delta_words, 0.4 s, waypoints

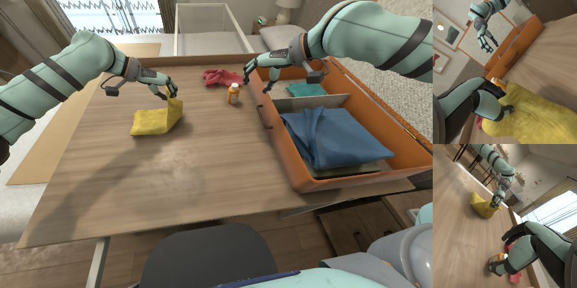R 124 255 375, -12 98 15, -88 -18 44, 48, tips 13 9 105, 18 70 105, 3 69 106. L -150 330 398, 19 97 11, -96 21 -20, 0, tips 14 -34 103, 18 -47 105, 3 -47 105. Base. Head -9 46. Camera 429, 2 84 55, 100 -3 0

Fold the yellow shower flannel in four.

R right 0 open 1t500501500i500500500m500499500 L left 56 down 10 near 10 tipaway 3 tipright 11t501488495i499510496m500504498 B500500500
